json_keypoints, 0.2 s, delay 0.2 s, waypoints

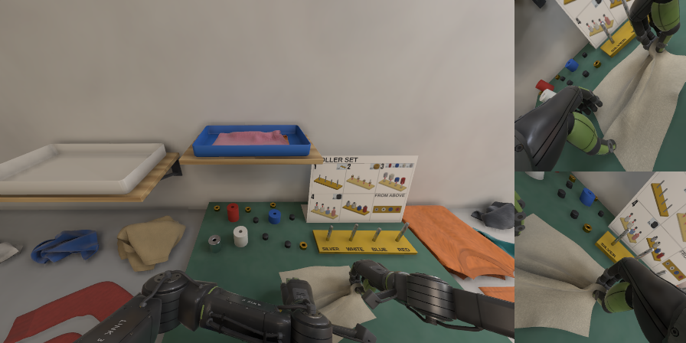R 384 -301 33, 1 1 -100, 99 15 1, 0, tips 17 44 122, 21 58 126, 4 53 124, -13 49 122, -28 51 109. L 329 -115 37, 5 0 -100, -99 11 -5, 65, tips 15 -6 125, 21 -87 126, 4 -84 125, -12 -85 122, -27 -86 109. Base. Head 0 32. Camera 111 -1 612, 85 0 -52, 0 -100 0
{"right": {"points": [382.3, -302.4, 153.0, 373.7, -302.6, 32.9, 393.5, -299.7, 33.2], "thumb": [16.7, 44.1, 122.1], "index": [20.7, 58.4, 125.7], "middle": [4.4, 53.0, 124.5], "ring": [-12.6, 49.1, 121.8], "little": [-27.5, 50.8, 109.3]}, "left": {"points": [323.1, -114.4, 157.3, 286.3, -109.9, 35.5, 371.0, -119.2, 39.4], "thumb": [15.4, -5.7, 124.6], "index": [20.7, -87.5, 125.6], "middle": [4.3, -84.5, 125.4], "ring": [-12.1, -84.8, 121.6], "little": [-27.0, -85.8, 108.9]}, "base": [0.0, 0.0, 0.000], "head": [0.003, 0.550]}

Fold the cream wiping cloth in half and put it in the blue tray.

{"right": {"points": [382.2, -302.3, 153.1, 373.6, -302.5, 33.0, 393.4, -299.6, 33.3], "thumb": [21.1, 80.2, 99.1], "index": [19.7, 31.6, 112.9], "middle": [4.9, 41.8, 118.3], "ring": [-12.6, 49.0, 121.8], "little": [-27.3, 52.2, 109.3]}, "left": {"points": [327.9, -113.2, 157.7, 297.3, -109.1, 36.1, 369.8, -117.6, 39.5], "thumb": [15.4, -12.0, 124.6], "index": [20.7, -81.2, 125.6], "middle": [4.3, -77.7, 125.5], "ring": [-12.1, -78.0, 121.6], "little": [-27.5, -80.1, 108.9]}, "base": [0.0, -0.3, 0.000], "head": [0.006, 0.551]}
